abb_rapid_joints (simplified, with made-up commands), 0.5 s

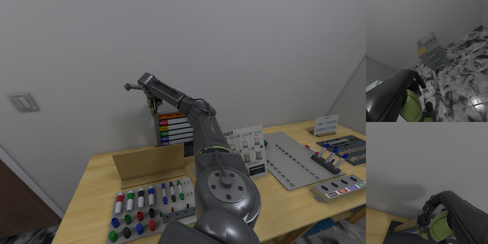R joints 85 70 -65 64 48 -87 56, 499 -656 327, -1 0 -100, 39 -92 0, 34, tips 15 22 124, 24 71 125, 6 71 126, -10 40 66, -21 39 59. L joints 101 71 -85 77 62 -85 52, 520 566 352, -2 -3 -100, -66 -75 4, 19, tips 17 -23 106, 17 -71 108, 6 -44 74, -10 -40 66, -21 -39 60. Torso joints 466. Base. Head -66 31. Camera 59 -83 678, 34 -78 -52, -92 -40 0
T_ROB_R: MoveAbsJ [84.8,69.6,-65.2,64.4,47.7,-87.4,55.7], v10, fine, tool0;
T_ROB_R: g_MoveTo 34.2;
T_ROB_R: Set_thumb [15.1,22.0,124.4];
T_ROB_R: Set_index [24.0,71.4,125.4];
T_ROB_R: Set_middle [6.1,70.9,125.6];
T_ROB_R: Set_ring [-9.8,40.0,65.6];
T_ROB_R: Set_little [-21.0,38.9,59.0];
T_ROB_L: MoveAbsJ [101.4,70.8,-85.1,76.6,62.0,-84.8,52.3], v10, fine, tool0;
T_ROB_L: g_MoveTo 19.4;
T_ROB_L: Set_thumb [16.8,-23.0,106.2];
T_ROB_L: Set_index [16.9,-71.1,107.6];
T_ROB_L: Set_middle [6.4,-43.7,73.9];
T_ROB_L: Set_ring [-9.8,-40.1,65.7];
T_ROB_L: Set_little [-21.4,-38.6,59.7];
Set_torso [466.0];
Set_base [0.0,0.0,0.0];
Set_head [-66.3,31.4];

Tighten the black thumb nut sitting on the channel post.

T_ROB_R: MoveAbsJ [81.8,75.5,-60.3,57.3,79.0,-70.1,-5.2], v60, fine, tool0;
T_ROB_R: g_MoveTo 33.9;
T_ROB_R: Set_thumb [15.3,22.1,124.4];
T_ROB_R: Set_index [24.1,71.9,125.4];
T_ROB_R: Set_ring [-9.9,39.9,65.5];
T_ROB_R: Set_little [-21.2,39.0,60.0];
T_ROB_L: MoveAbsJ [101.1,70.7,-85.3,76.6,61.9,-84.5,52.4], v10, fine, tool0;
T_ROB_L: g_MoveTo 19.5;
T_ROB_L: Set_thumb [16.8,-23.1,106.1];
T_ROB_L: Set_middle [6.5,-43.7,73.2];
T_ROB_L: Set_ring [-9.9,-40.6,65.1];
T_ROB_L: Set_little [-21.2,-38.6,59.8];
Set_torso [468.4];
Set_base [0.0,0.1,0.0];
Set_head [-66.2,31.4];
